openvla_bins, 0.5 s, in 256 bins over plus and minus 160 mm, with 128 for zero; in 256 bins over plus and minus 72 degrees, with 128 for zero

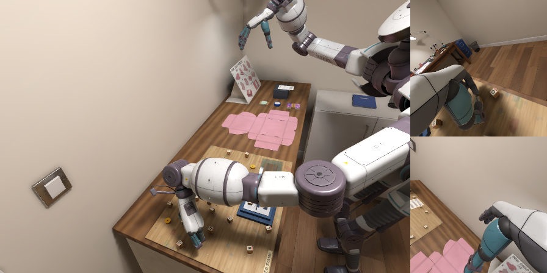R 260 -467 1136, 8 83 56, -98 -4 19, 119, tips 21 -14 152, 30 130 154, 6 130 155. L -43 371 808, 8 83 56, -48 -46 75, 10, tips 24 -37 133, 26 -80 135, 9 -54 93. Base. Camera 1644, -8 -83 -56

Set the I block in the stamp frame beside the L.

128 128 128 128 128 128 255 128 128 128 128 128 128 128 128 128 128 128 128 128 128 128 4 128 126 127 129 134 128 128 128 128 128 128 128
